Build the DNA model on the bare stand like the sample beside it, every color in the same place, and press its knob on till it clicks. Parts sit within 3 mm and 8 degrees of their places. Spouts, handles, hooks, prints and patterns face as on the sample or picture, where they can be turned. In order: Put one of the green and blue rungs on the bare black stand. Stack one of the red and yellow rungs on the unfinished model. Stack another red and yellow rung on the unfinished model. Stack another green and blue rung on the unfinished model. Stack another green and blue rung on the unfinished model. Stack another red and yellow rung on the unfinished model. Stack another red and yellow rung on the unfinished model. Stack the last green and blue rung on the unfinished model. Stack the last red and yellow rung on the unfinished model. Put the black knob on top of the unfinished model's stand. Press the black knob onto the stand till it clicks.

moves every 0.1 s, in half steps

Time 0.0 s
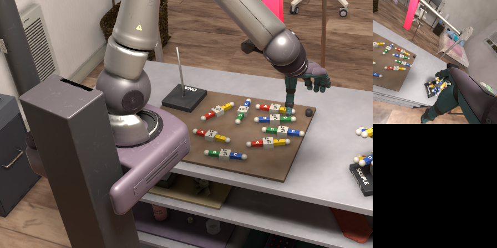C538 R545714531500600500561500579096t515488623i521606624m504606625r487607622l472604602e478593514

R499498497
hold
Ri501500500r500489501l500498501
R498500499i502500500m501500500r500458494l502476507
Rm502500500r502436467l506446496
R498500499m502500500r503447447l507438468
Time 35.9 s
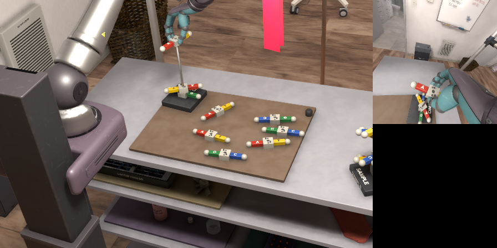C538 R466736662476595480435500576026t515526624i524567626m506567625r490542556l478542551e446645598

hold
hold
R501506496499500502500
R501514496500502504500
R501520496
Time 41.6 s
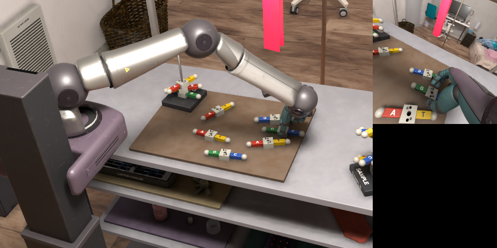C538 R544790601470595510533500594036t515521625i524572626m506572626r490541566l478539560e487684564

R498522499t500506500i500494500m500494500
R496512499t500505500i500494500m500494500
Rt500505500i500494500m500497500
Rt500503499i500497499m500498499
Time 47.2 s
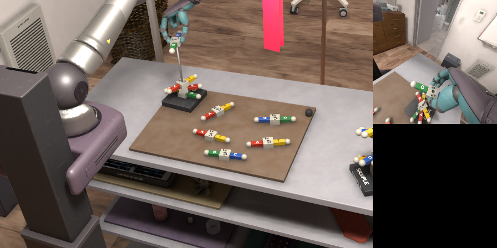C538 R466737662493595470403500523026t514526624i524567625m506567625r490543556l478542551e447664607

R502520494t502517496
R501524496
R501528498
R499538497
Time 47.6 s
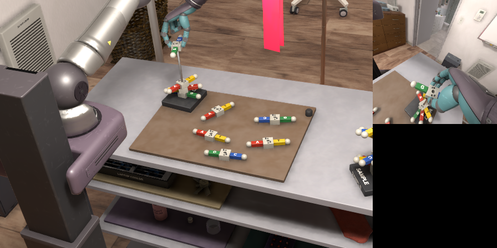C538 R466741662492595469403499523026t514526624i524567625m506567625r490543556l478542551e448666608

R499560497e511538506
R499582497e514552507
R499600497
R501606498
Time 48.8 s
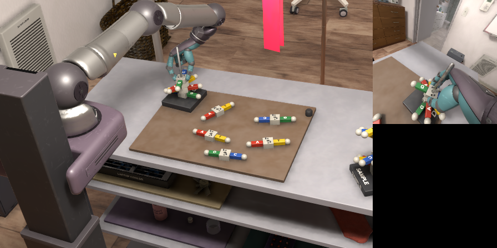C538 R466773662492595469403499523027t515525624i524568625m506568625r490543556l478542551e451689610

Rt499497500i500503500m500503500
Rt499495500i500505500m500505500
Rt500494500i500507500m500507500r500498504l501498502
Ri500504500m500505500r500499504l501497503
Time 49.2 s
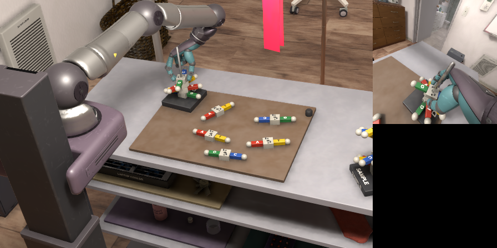C538 R466773662492595469403499523039t514520624i524574625m506574625r490542557l478541552e451689610

Rt501498500m500502500r500498507l500499504
Rl500499503
R501484498r500500504
R500456500500504500500r500500502l501500502
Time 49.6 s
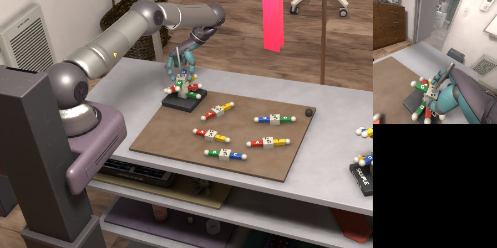C538 R466772662492595469403499523041t515519624i524574625m506575625r490541563l478539556e451689610

R504424508500512500500r500500502l501500502
R509394522500526500500r500500502e507434488
R527392529500536500500r500500502l500500502e519450477
R556408527500544500500
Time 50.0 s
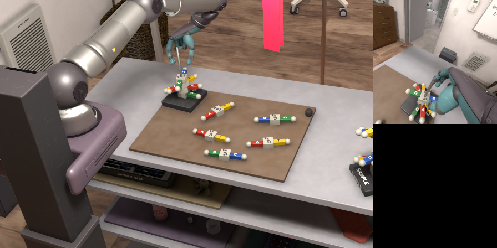C538 R468757666488595471407499537041t515519624i524574625m506575625r490541566l478539558e451679609

R585442508500548500500l500500502
R603476481500548500500
R609500455500548500500
R607514442501548498500
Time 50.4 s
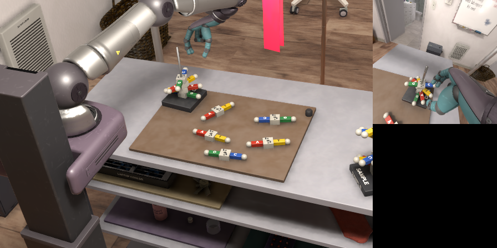C538 R484752663480595475420499560041t515519624i524574625m506575625r490541566l478539560e459679603

R603520436501548498500
R600524433501548498500
R598526432501548498500
R596528431500548500500e546496445
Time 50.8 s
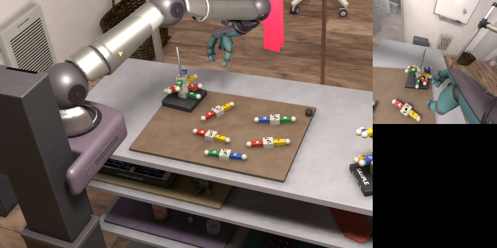C538 R501756653475595481440500580041t515519624i524574625m506575625r490541566l478539560e467676595

R594530431500548500500e544500444
R591530429500548500500e544504446
R589534427501548498500e539504446
R588536424501550498500
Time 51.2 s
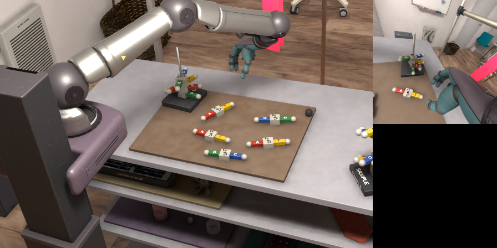C538 R516762642470595489464500593041t515519624i524574625m506575625r490541566l478539560e474676586

R588540420501548498500
R585546416500548500500
R580554411498548499500
R577564407498548499500
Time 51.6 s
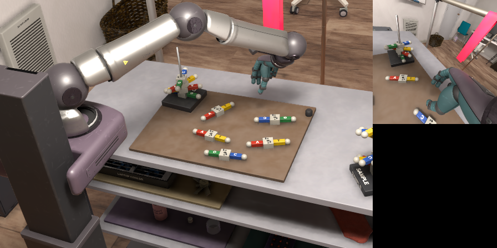C538 R530770629468595497490500600041t515519624i524574625m506575625r490541566l478539560e480678577

R567570412499546497500
R555576427501540498500
R537564448501530498500
R519540471
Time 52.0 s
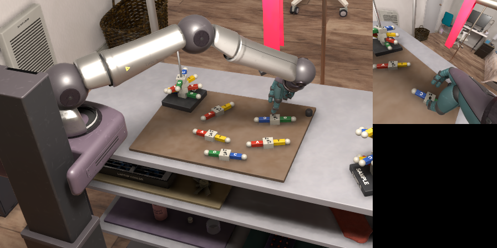C538 R539782618469595504512500599041t515519624i524574625m506575625r490541566l478539560e484684570

R507516488
hold
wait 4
R496498500
R495496502e501498498
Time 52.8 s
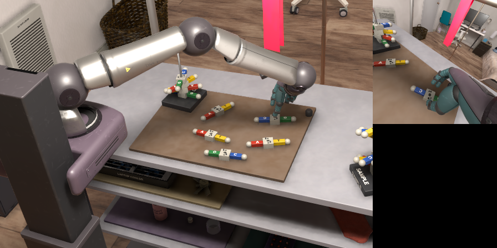C538 R540783617469595504514500599041t515519624i524574625m506575625r490541566l478539560e485685569

Re501498496
hold
hold
hold
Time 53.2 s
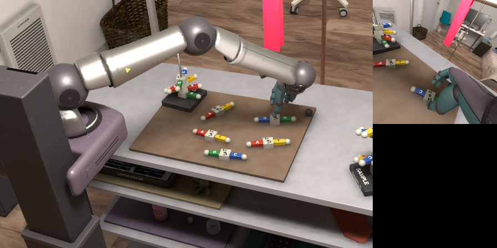C538 R540783617469595504514500599041t515519624i524574625m506575625r490541566l478539560e485685569

R496520499
R496540499
R496552499
R498546499t500505500i500495500m500495500
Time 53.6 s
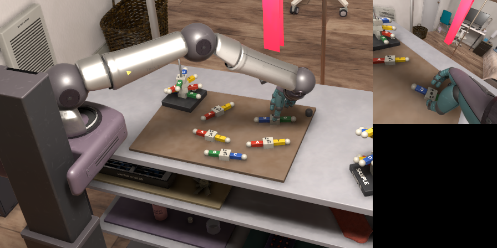C538 R539789617469595504514500599041t515519624i524574625m506575625r490541566l478539560e485689569

R498534499
R496522499t500505500i500495500m500495500
R498510499t500504500i500495500m500495500
Rt500504500i500495500m500495500
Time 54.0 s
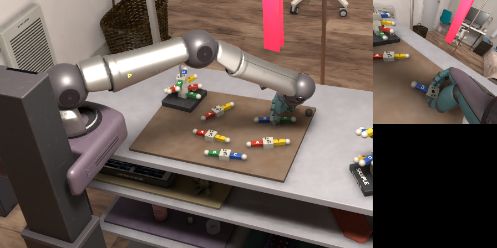C538 R539793617469595504514500599029t515524624i524568626m506569626r490541566l478539560e485694568

R498500499t500499500i500497500m500498500
Rt500506499i499497499m500498499r500500499l501500499
Rt501513497i499495499m500495498r500500497l501500497
Rt501519495i499493498m500493497
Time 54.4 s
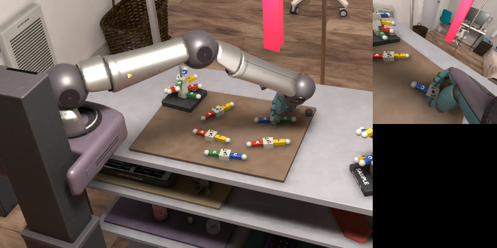C538 R540793617469595504514500599027t515525624i524567626m506567625r490540564l479539558e485694568

R496488500t501517495i499493498r500500497
R490466505t501518495i499491497m499491497r500500497l501501497
R477438515500506500500
R456414526500514500500r500500497e480372520
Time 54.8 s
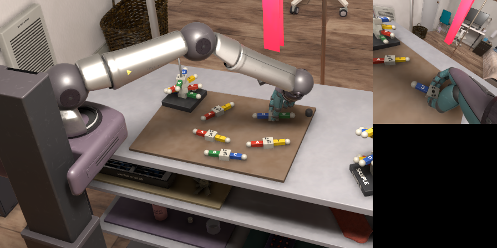C538 R538787619469595505515500599026t515526624i524567625m506567625r490540561l479540555e485689569

R434404539500524500500r500501497l500500498e466344523
R415402551500532500500e450336524
R403410560500538500500r500501497l500500498e438346524
R395416563500540500500e430360523
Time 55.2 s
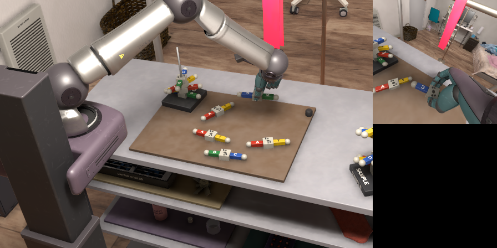C538 R525772627471595511533499594026t515526624i524567625m506567625r490541558l479540553e478664573

R390422566500542500500e425372519
R389424563499544502500r500501498l500501499e420382513
R388424565499546502500e418394508
R391424564499546502500
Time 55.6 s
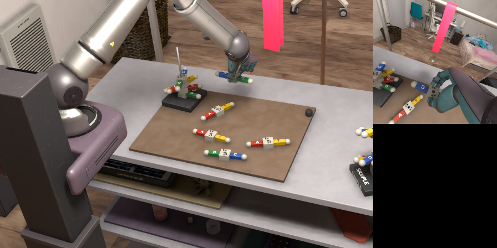C538 R508759639474595518556500583026t515526624i524567625m506567625r490542556l478541551e466643575

R391422564498546499500
R393420563498546499500
R392418560498546499500
R393416558499546502500
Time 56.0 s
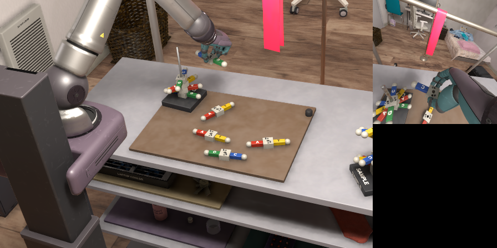C538 R491746650480595523575500566026t515526624i524567625m506567625r490542556l478541551e450629576

R391416557499544502500
R389420557499542502500
R394442548500538500500
R403478536500532500500
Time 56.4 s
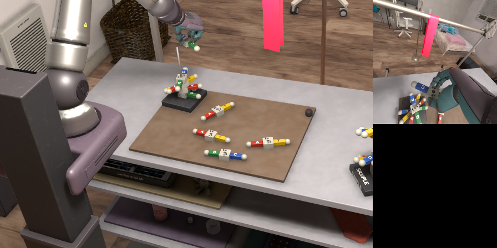C538 R474735658485595527589501546026t515526624i524567625m506567625r490542556l478541551e425620582

R426504521500524500500
R457510512
hold
hold
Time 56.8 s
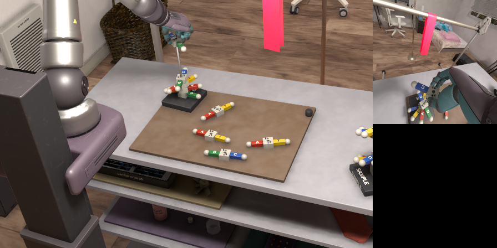C538 R466736661488595528592501539026t515526624i524567625m506567625r490542556l478541551e410622588

hold
R499498497
R498500499501500498500
R498506499501502498500
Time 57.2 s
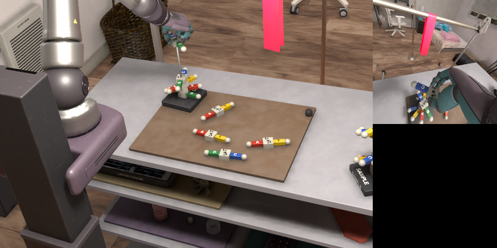C538 R466736661488595528592500539026t515526624i524567625m506567625r490542556l478541551e410622589

R498512499501502496500
R499518497
R499522497
R500528496
